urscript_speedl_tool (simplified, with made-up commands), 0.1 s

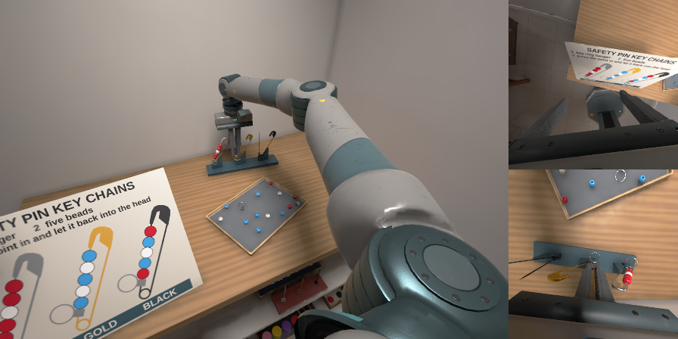R -73 516 792, 0 100 0, -96 0 -28, 9. L -403 231 151, 0 100 0, 67 0 74, 128. Base. Head -48 37. Camera 1403, 0 60 80, 100 0 0

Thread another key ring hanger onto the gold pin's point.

right: speedl(in_tool([0.000, 0.000, 0.000, 0.00, 0.00, 0.00]), a=5)
right: rq_move(240)
left: speedl(in_tool([0.000, 0.000, 0.000, 0.00, 0.00, 0.00]), a=5)
left: rq_move(0)
set_base([0.000, 0.000, 0.00])
set_head([0.00, 0.00])
